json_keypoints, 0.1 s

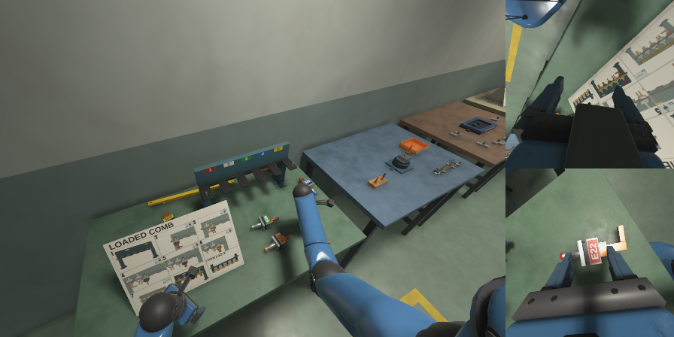R 586 -352 81, -4 -42 -91, -100 8 1, 61. L 323 173 128, 33 -6 -94, 64 74 18, 94. Base. Head -6 42. Camera 113 -10 874, 73 -8 -67, -11 -99 0
{"right": {"points": [591.3, -302.2, 190.4, 626.5, -355.5, 81.1, 545.8, -348.7, 81.8]}, "left": {"points": [282.6, 180.1, 241.3, 359.2, 215.4, 138.6, 285.8, 130.6, 118.1]}, "base": [0.0, 0.0, 0.000], "head": [-0.112, 0.738]}

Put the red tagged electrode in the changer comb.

{"right": {"points": [589.5, -310.1, 172.1, 605.7, -361.7, 63.1, 564.9, -358.3, 63.1]}, "left": {"points": [282.5, 180.4, 241.2, 359.1, 215.7, 138.5, 285.7, 130.9, 118.0]}, "base": [0.1, 0.0, 0.000]}
